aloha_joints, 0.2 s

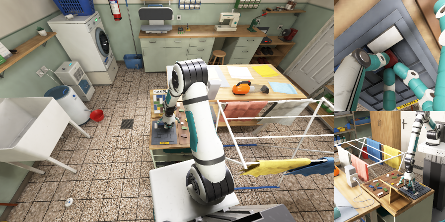R joints -3 42 114 0 24 -165, 528 27 44, 0 0 -100, -98 20 0, 12, tips 0 -13 146, 88 -29 145, 8 12 146, -8 12 147, -90 -29 145. Torso joints 804. Base. Camera 17 169 885, 61 -15 -78, -24 -97 0
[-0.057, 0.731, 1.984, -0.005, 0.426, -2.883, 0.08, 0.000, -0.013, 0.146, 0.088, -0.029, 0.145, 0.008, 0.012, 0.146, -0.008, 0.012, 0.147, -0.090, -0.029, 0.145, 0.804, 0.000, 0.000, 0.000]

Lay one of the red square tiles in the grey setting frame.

[-0.058, 0.745, 1.981, -0.005, 0.414, -2.882, 0.00, 0.000, -0.002, 0.140, 0.089, -0.029, 0.145, 0.001, 0.003, 0.140, -0.002, 0.002, 0.140, -0.090, -0.029, 0.145, 0.805, 0.000, 0.000, 0.000]
